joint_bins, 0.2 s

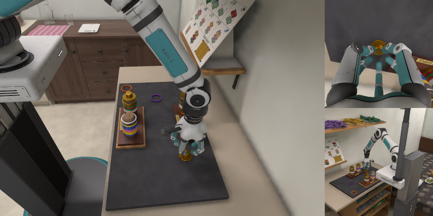R joints 17 55 87 0 37 -68, 626 -169 894, 0 -1 -100, 62 79 0, 36, tips 0 -26 146, 24 -8 146, 15 21 147, -15 21 147, -25 -8 147. Torso joints 807. Base. Camera 473 -573 1464, 10 73 -67, 99 -11 3

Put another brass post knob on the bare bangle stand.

128 134 125 128 125 128 55 128 129 128 127 128 128 128 128 128 128 126 128 130 128 128 128 128 128 128
